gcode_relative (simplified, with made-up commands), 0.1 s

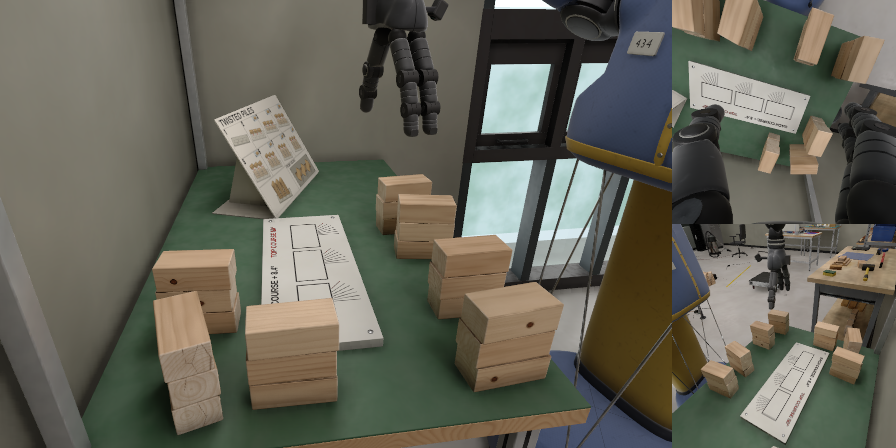R 694 -48 362, 0 0 -100, 0 100 0, 152, tips 0 -92 177, 15 90 178, -15 90 178. Base. Camera 1016 554 486, -32 -84 -43, -93 36 0

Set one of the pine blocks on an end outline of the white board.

G91 G1 X-0.1 Y0.5 Z0.1
M100 (base) 8.7 15.3 -0.7
